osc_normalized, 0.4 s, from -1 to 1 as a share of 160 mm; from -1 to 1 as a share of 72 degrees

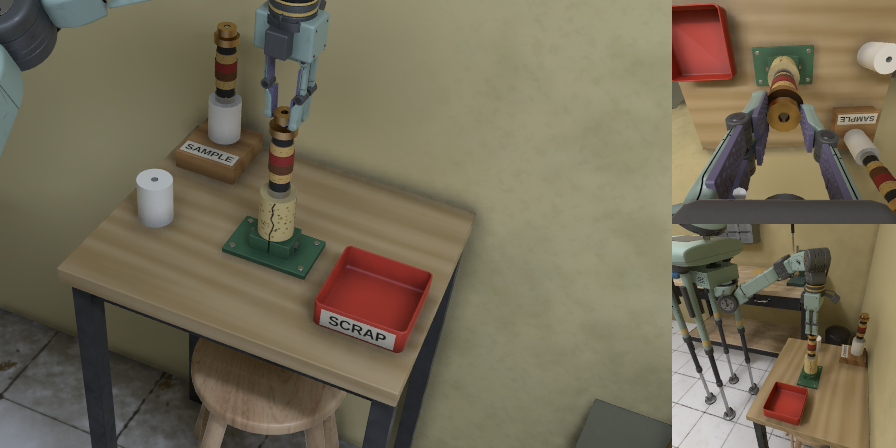R 772 -66 263, 0 0 -100, -22 98 0, 30. Camera -56 -686 920, 66 41 -64, 59 -80 10

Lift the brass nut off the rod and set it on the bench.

[0.000, 0.003, 0.002, 0.000, 0.000, 0.413, 0.64]
